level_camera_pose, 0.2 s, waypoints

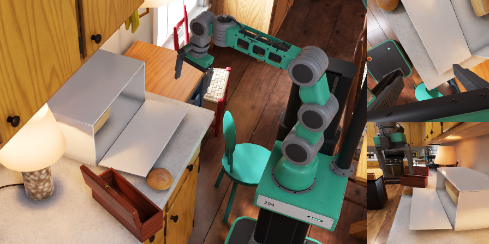R 85 1169 1533, -10 99 7, -80 -12 59, 110. Camera 2331, 3 66 75, 100 -5 0
R521792633490599507420488559110

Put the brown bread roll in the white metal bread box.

R513799622483598508430482569110
